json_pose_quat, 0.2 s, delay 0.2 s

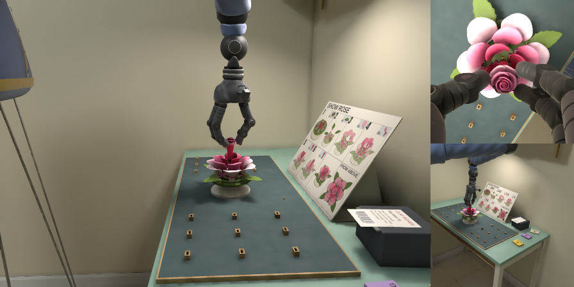R 734 -111 980, -2 4 -100, -100 -8 2, 29, tips 0 -26 176, 15 25 178, -15 26 178. Base. Camera 435 -926 1174, 28 93 -23, 96 -29 -2
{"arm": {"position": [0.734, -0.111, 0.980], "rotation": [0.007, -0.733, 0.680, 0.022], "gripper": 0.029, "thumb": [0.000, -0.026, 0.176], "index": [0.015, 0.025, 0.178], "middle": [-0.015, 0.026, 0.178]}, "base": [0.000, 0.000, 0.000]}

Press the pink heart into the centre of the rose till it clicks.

{"arm": {"position": [0.733, -0.112, 0.954], "rotation": [0.009, -0.736, 0.677, 0.020], "gripper": 0.014, "thumb": [0.000, -0.001, 0.166], "index": [0.015, 0.005, 0.171], "middle": [-0.015, 0.006, 0.171]}}
